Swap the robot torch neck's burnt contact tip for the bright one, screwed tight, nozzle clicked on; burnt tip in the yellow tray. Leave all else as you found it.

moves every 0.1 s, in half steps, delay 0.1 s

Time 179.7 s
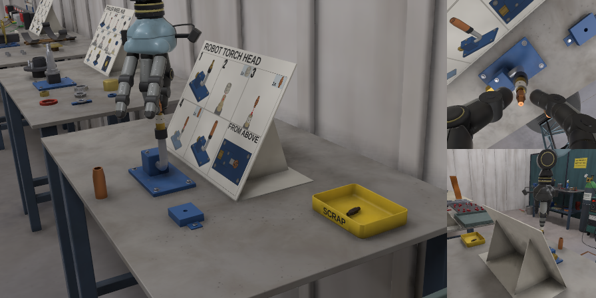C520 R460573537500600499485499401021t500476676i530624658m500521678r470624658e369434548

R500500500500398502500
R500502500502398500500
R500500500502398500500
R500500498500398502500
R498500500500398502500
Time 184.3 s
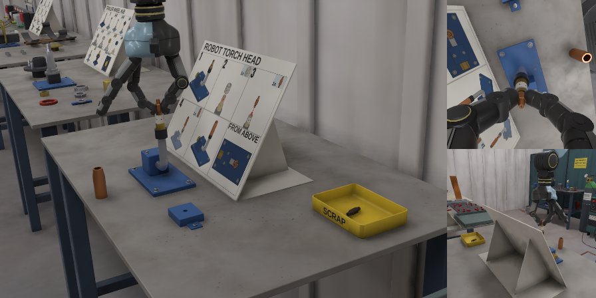C520 R460574537500600499400500493003t500485675i530614666m500512677r470614666e381431498

R500498500500598500500i500492505r500492505
R500498500500602498500i500492505r500493504
R500498500500602498500i500492505r500497502
R500498500500602498500i500492504r500495503
R500498500500602500500
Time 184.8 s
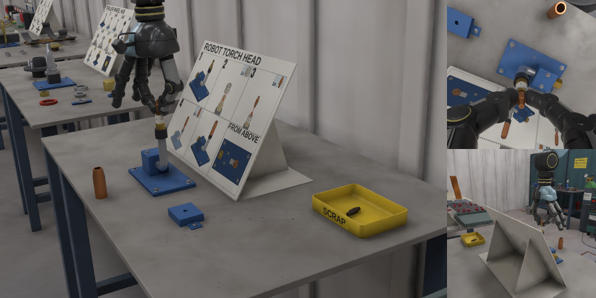C520 R460574537500600500437500577003t500485675i530600674m500512677r470605672e378430507

R500498500498602500500r500498501
R500498500498600500500i500497501r500499500
R500498500498600499500
R500498500500602498500i500498501r500498501e489496540
R500498500500602498500r500497501
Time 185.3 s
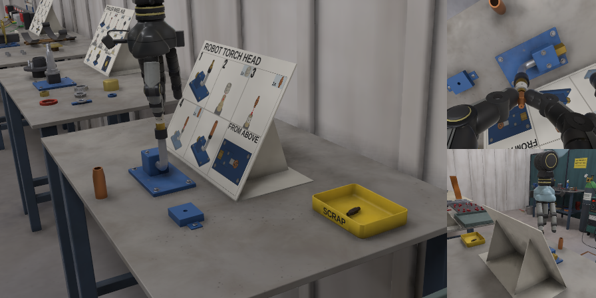C520 R460574537500600500520500598003t500485675i530595676m500512677r470601674e376429516

R500498500500602500500
R500498500500602500500r500497501
R500498500498602500500r500496501
R500498500498600500500
R500498500498600500500
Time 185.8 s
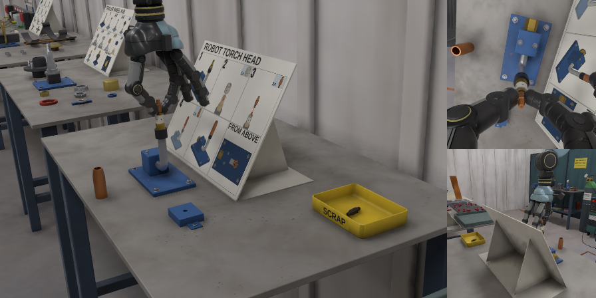C520 R460575537500600500585500553003t500485675i530595676m500512677r470595676e375429523

R500498500500602500500
R500498500500602498500
R500498500500602498500
R500498500498602500500
R500498500500602500500
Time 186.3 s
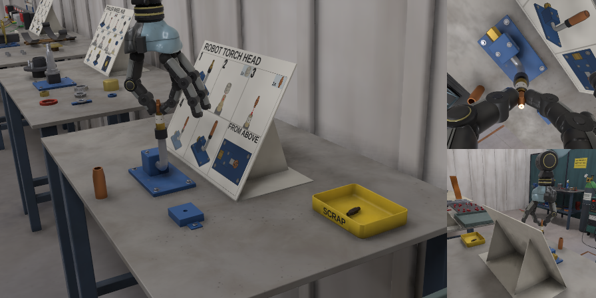C520 R460575537500600500595500468003t500485675i530595676m500512677r470594676e373430531

R500498500500602500500
R500498500500600500500
R500498500500600500500
R500498500500602500500
R500498500500602500500
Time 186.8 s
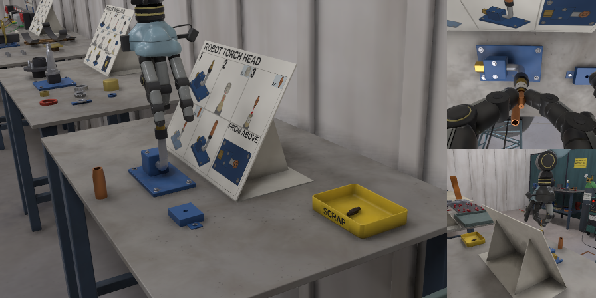C520 R460575537500600500535500406003t500485675i530595676m500512677r470594676e371432541

R500496500500602500500
R500496500500602498500
R500498500500602498500
R500496498500602500500
R500496498500602500500
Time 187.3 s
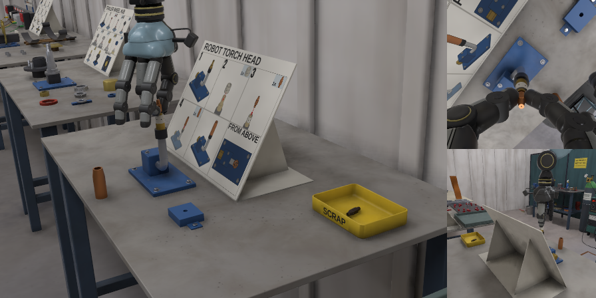C520 R460575537500600500448500414003t500485675i530595676m500512677r470594676e369435551

R500496500500602500500e491528558
R500496500500590498500
R500496500500572498500
R500496498500542500500
hold
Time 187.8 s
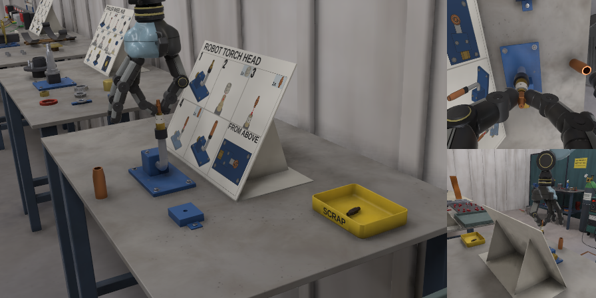C520 R460575537500600500403500474003t500485675i530595676m500512677r470594676e367441564

R500496498500502500500
hold
hold
Rt500518492m500472486
R500496500500498500500t500503499m500495498
Rt500499500m500501500
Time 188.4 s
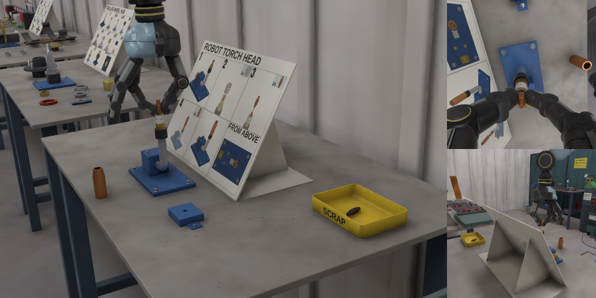C520 R460575537499600500403499476005t500485675i530595676m500513678r470594676e368442565

R500498500500496500500
R500498498500492500500t500500499
R500500498500482500500t500499499m500500499
R500500500500466500500t500496499i500504498m500504499r500504498
R500500500500446500500t500493500i500515492m500507500r500516492
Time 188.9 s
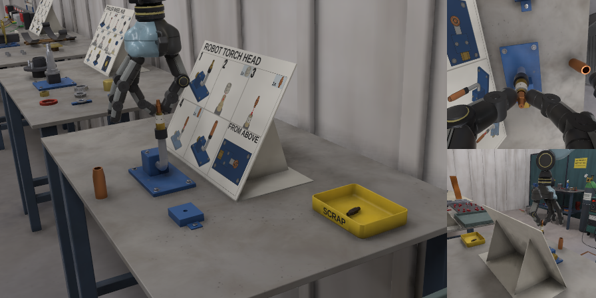C520 R460575537499600500407499464011t500482675i530595676m500516677r470595676e368441563

R500498500500424500500i500517491r500520489
R500498500500408500500t500497501i500516490m500503501r500516490
R500500500500400500500i500515489r500513491
R500500500500398500500i500512490r500510493
R498500500500396502500i500508493r500508494
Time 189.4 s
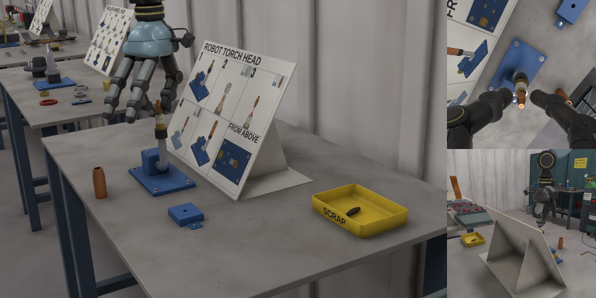C520 R460575537500600500451500413021t500477675i530618662m500521678r470618662e369436554

R500498500500398502500i500504496r500504496
R500500500500398502500r500502498
R500500500500398500500
R498500500500398500500i500501500
R500498500502398501500
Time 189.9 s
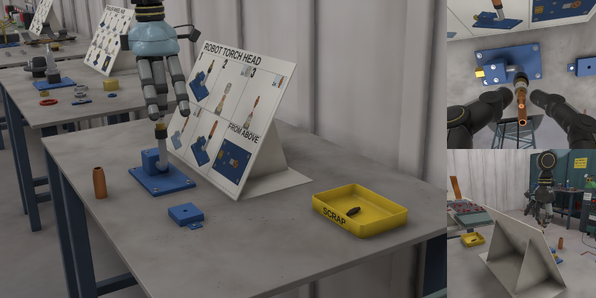C520 R460575537500600499538499408021t500477676i530624657m500521678r470624657e371432543

R500498498500398502500
R500500498500398502500
R498500500500398500500
R500500500502398500500
R500500500502398501500
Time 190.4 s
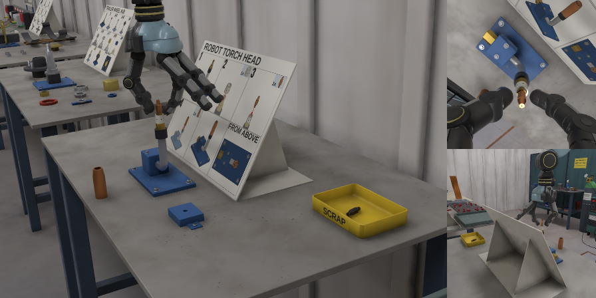C520 R460574537500600499598500481021t500477676i530625657m500521678r470624657e373430531

R500500500500398502500
R500500500500400500500
R500498500500402500500
R500498498500402502500
R500500500500402502500
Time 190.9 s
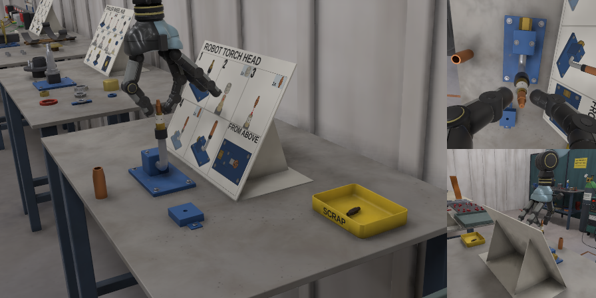C520 R460574537500600499582500557021t500477676i530625657m500521678r470624657e374429524

R500500500500402500500
R500500500500404500500
R500498500500404500500
R500500500500402502500
R500500500500402502500e508500473
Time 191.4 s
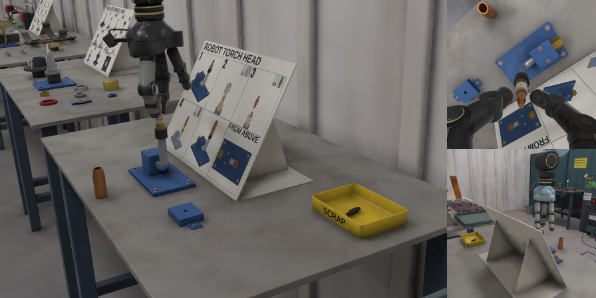C520 R460574537500600499511501599021t500477676i530625657m500521678r470624657e376429516

R500500500500402502500
R500500500502402500500
R500500498502402500500
R500500498500402500500
R500500502500400502500
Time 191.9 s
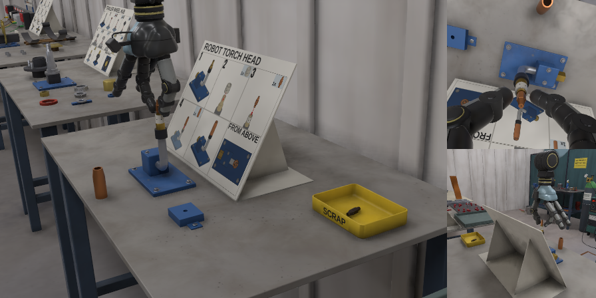C520 R460574537500600499425500567021t500477676i530625657m500521678r470624657e378429506

R500500502500398502500
R500500498500398500500
R500500498502404500500
R500500500502420500500
R502500500500444500500
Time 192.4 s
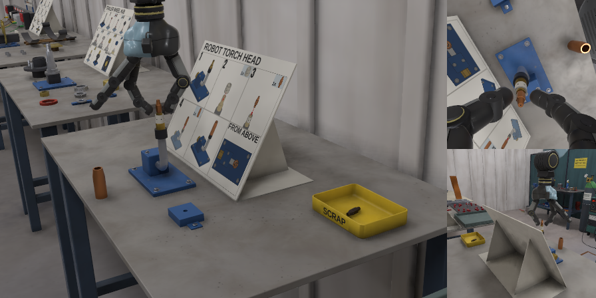C520 R460574537500600500400500495021t500477676i530625657m500521678r470624657e380431499

R500500500500472500500
hold
hold
R500500500
Rm500498500
Rt500504500m500495500
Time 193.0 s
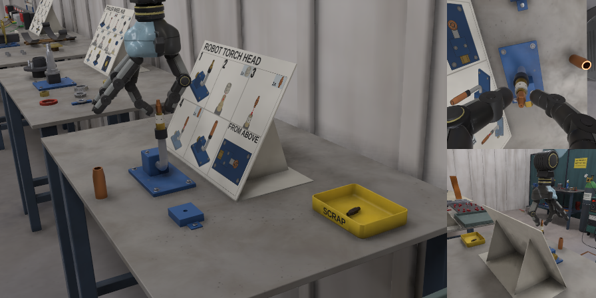C520 R460574537500600500403500477021t500477676i530625657m500521678r470624657e381431496

Rm500494500
Rt500504501m500494500
Rt500504501m500494500
Rt500505500m500494500
Rt500506500m500499500
